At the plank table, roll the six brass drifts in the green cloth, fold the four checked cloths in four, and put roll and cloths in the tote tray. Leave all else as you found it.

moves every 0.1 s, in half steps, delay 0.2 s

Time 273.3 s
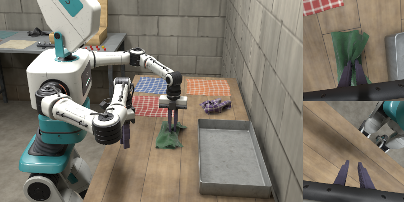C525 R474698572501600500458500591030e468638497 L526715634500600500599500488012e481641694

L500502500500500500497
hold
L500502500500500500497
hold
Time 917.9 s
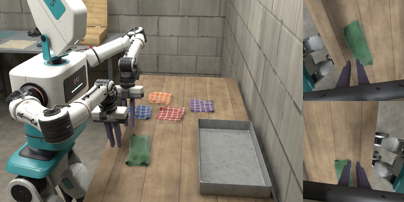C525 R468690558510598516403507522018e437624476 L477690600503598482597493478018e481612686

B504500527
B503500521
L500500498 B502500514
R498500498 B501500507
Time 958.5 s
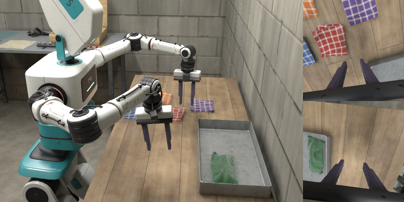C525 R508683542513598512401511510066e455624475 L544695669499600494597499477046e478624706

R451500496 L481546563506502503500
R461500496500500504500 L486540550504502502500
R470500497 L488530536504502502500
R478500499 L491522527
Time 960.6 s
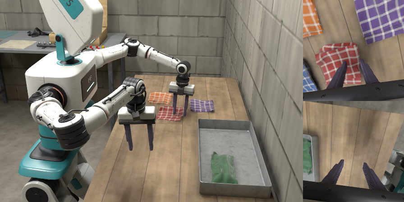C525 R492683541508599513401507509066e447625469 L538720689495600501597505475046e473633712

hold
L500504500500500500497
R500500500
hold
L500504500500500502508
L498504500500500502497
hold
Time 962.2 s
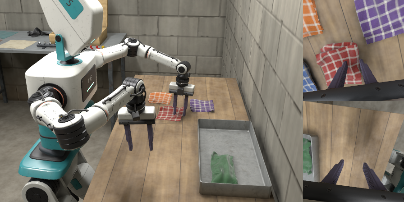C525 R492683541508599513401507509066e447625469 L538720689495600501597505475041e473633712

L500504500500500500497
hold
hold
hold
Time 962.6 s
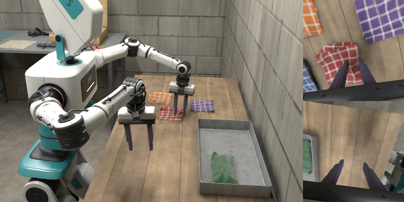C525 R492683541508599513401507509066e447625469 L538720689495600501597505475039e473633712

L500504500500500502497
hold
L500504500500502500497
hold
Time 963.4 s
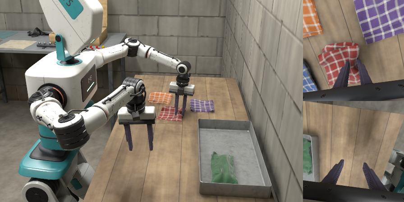C525 R492683541508599513401507509066e447625469 L538720689495600502597506474026e474633712

L498504500500500500497
hold
L500504500500500500497
hold
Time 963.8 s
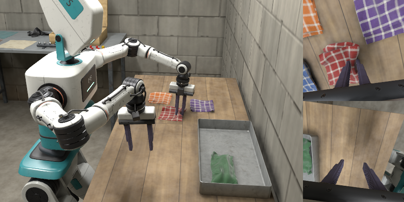C525 R492683541508599513401507509066e447625469 L538720689495600502597505474021e474633712

L500504500500500500497
hold
L498504500500500500497
hold
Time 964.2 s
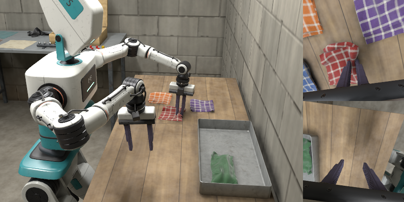C525 R492683541508599513401507509066e447625469 L538720689495600502597505474016e474633712

hold
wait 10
L498502502500500502493
L498502502500500502493
L500502500500500500493
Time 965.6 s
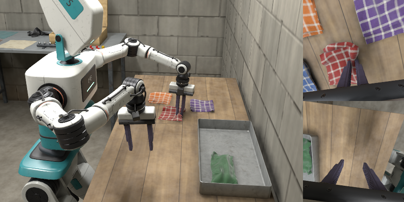C525 R492683541508599513401507509066e447625469 L538720689495600502597505474014e473633712

hold
L500502500500500500495
L500502500500500500495
hold
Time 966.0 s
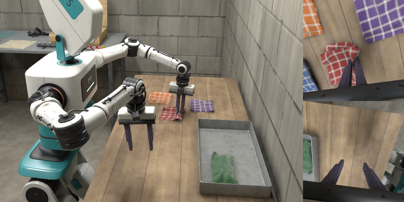C525 R492683541508599513401507509066e447625469 L538720689495600502597505474010e473633712

hold
L498492500
L496480500500500498490
L494468501498500496500
L490462499498500496500
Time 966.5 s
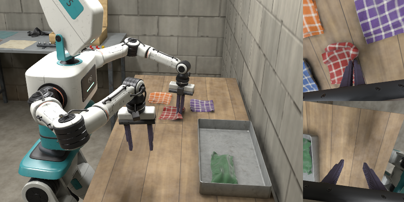C525 R492683541508599513401507509066e447625469 L538719689495600502597505474005e473633712

L490454499500498496500
L492448497500498496500
L495438493497498494500
L496432486497498492500e477478513
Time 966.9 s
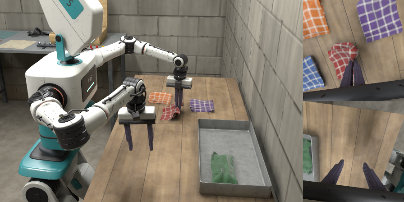C525 R492683541508599513401507509066e447625469 L536710689499600501597501475005e469631716

L500430482497498490500e479476510
L503430477497496488500
L509434471497496488500
L516438464498496486500
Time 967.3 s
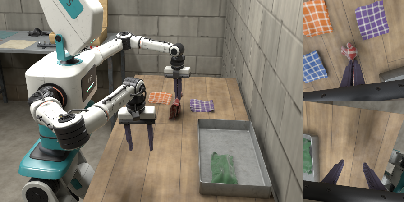C525 R492683541508599513401507509066e447625469 L536695686506600498597494477005e464626719

L529452454498496486500
L538466445496496484500
L544478443496496484500
L545486440496496486500e527482475
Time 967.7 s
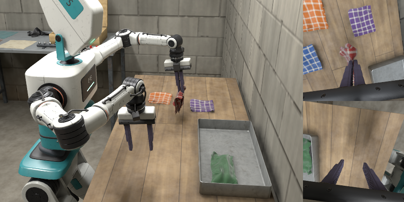C525 R492683541508599513401507509066e447625469 L540682677516599497597483480005e464623718

L547490440496496486500
L547490440498496484500
L545492440498496484500
L547490440496496486500
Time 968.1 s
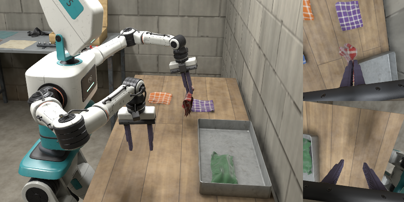C525 R492683541508599513401507509066e447625469 L549679665526597496595474483005e471620712

L547490440496496486500
L548492442498496484500
L550494444498498484500
L554498445496498484500e529494458
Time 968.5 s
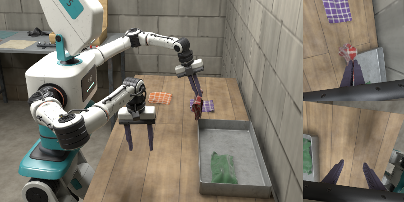C525 R492683541508599513401507509066e447625469 L561677650537593495592463487005e478618704

L556502447496498486500
L557504451498498486500
L559508455498498486500
L561510457498498486500
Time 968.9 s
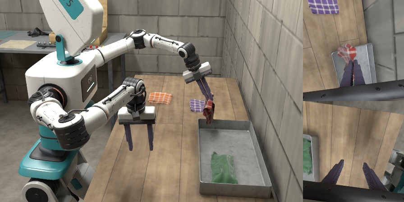C525 R492683541508599513401507509066e447625469 L573677638546589494588454489005e485617694

L561508457498498486500
L559508457498498484500
L556508461498498486500e521512451
L550508466499498488500e519510452
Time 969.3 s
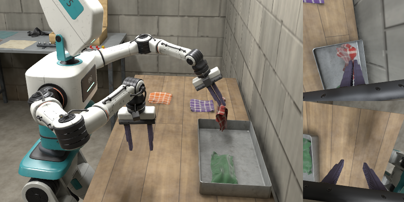C525 R492683541508599513401507509066e447625469 L586679628554584494583445491005e492620683

L545508469499498490500e513512456
L537508474499498490500
L532504478499500492500
L528504481499500492500
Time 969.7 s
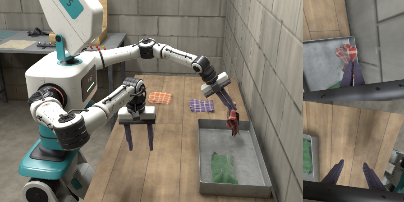C525 R492683541508599513401507509066e447625469 L597681620561579494579439492005e496623672

L524502483
L518504486500500496500
L511502491500500496500
hold
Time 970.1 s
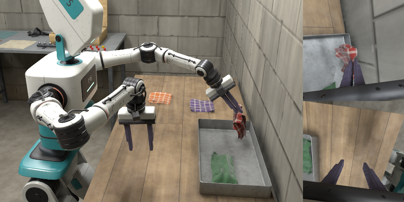C525 R492683541508599513401507509066e447625469 L602682616564577494576436493005e498626665

hold
hold
hold
hold
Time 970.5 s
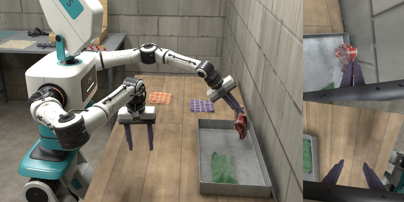C525 R492683541508599513401507509066e447625469 L603682616565576494575435493005e498627663

L506506499500500498500
L512516499
L516526498500500496500
L518530498
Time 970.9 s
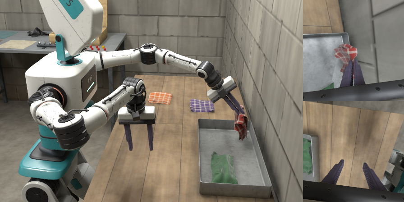C525 R492683541508599513401507509066e447625469 L604683616565575494575434493005e498627663

L518532500500498496500
L514534498500500496500
L498532500
L480528502500500500500
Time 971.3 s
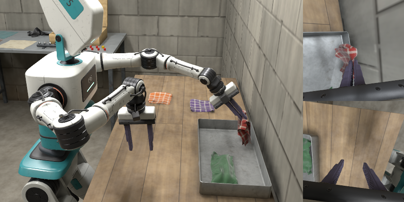C525 R492683541508599513401507509066e447625469 L608690615567574494574433493005e499632659

L468522504500498504500e495488527
L462520504501500506500
L462520504501500508500
L464522504501500508500
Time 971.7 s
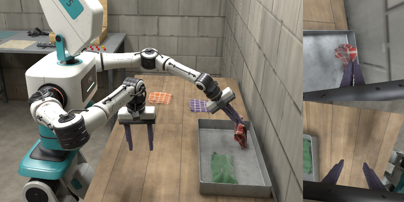C525 R492683541508599513401507509066e447625469 L603696616566575494574433493005e499633663

L466526502501500508500
L466528502499500508500
L468530502499500510500
L468530504501500510500
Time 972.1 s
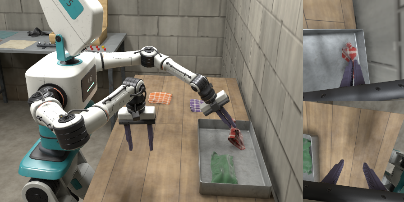C525 R492683541508599513401507509066e447625469 L596701616563578494577437492005e498632668

L468532504501500510500
L470532503501500508500
L470532501501500508500
L472530501501500510500
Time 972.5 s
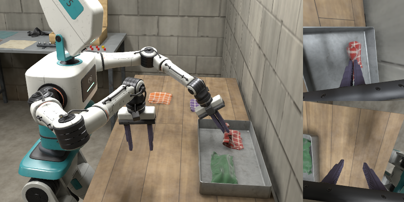C525 R492683541508599513401507509066e447625469 L589707617557582495582443492005e497634671

L474526503501500508500
L476522503501500508500
L480518502501500506500
L484514502501500506500e500494498
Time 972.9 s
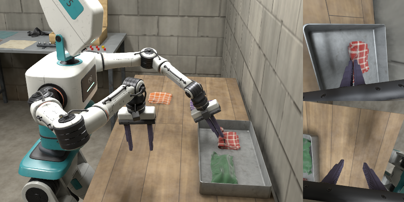C525 R492683541508599513401507509066e447625469 L582714618551586495585449492005e497636672

L490508501e500496500
hold
hold
hold
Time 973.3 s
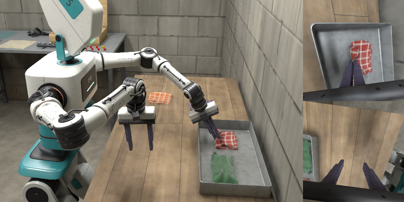C525 R492683541508599513401507509066e447625469 L579717618548587496587452491005e497635673

hold
L494500501501498506523
L486498502499498512500
L480496500500500516500
L478496503502500518500
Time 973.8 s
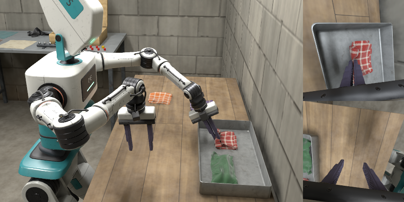C525 R492683541508599513401507509066e447625469 L578717618547588496588453492005e497635673

L480496500502500518500
L480496502502500518500
L484494502502500516500
L488492499502500514500
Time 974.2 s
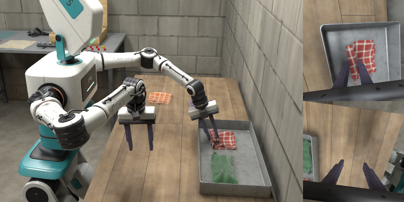C525 R492683541508599513401507509066e447625469 L574716618535594497593465491028e497635671

L492494501
L498498500500500502500
hold
hold
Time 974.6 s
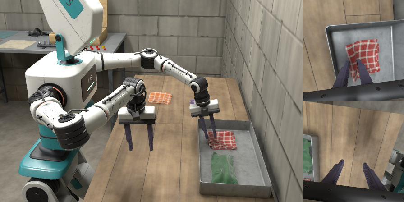C525 R492683541508599513401507509066e447625469 L571715619526597498596474491028e498635668

L494488501500500504500
L488472501501500508500
L482452504501500508500e496468504
L477438509501500506500
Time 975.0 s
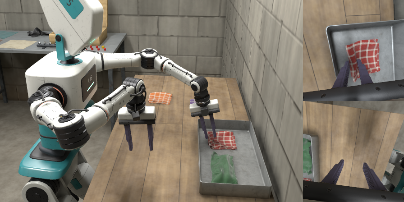C525 R492683541508599513401507509066e447625469 L571714619525597498597475491028e498634668

L468428522501500506500
L463432528499500506500
L476458519
L493488507
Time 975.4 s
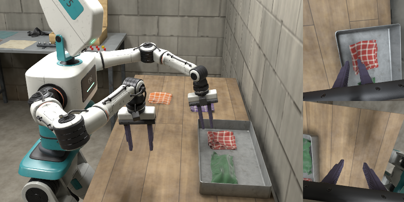C525 R492683541508599513401507509066e447625469 L565701621520598498598480491028e496627672

hold
L500502500
L495500505500500502518
L471498528
